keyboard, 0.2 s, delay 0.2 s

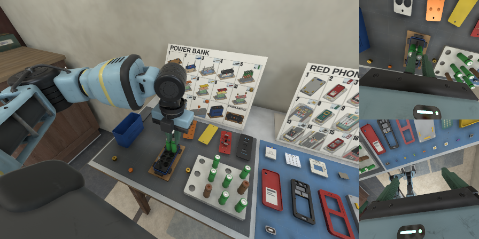R 390 237 -17, 0 100 0, 88 0 -47, 110. L -21 376 308, -1 100 0, 91 1 -41, 17. Base. Head 28 43. Camera 466, 0 68 73, 100 0 0

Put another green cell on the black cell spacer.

L> z15
